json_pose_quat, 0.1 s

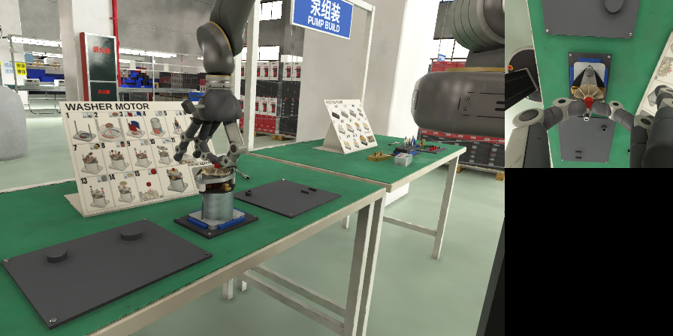R 559 -4 136, -1 1 -100, 95 -32 -2, 8, tips 0 -17 155, 30 115 164, 0 14 157, -30 116 164. Base. Camera 184 688 328, 37 -90 -24, -92 -39 5
{"arm": {"position": [0.559, -0.004, 0.136], "rotation": [0.007, -0.814, -0.581, 0.003], "gripper": 0.008, "thumb": [0.000, -0.017, 0.155], "index": [0.030, 0.115, 0.164], "middle": [0.000, 0.014, 0.157], "ring": [-0.030, 0.116, 0.164]}, "base": [0.000, 0.000, 0.000]}

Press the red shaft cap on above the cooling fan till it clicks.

{"arm": {"position": [0.558, -0.004, 0.136], "rotation": [0.009, -0.813, -0.582, 0.006], "gripper": 0.000, "thumb": [0.000, -0.013, 0.156], "index": [0.030, 0.116, 0.164], "middle": [0.000, 0.009, 0.157]}}
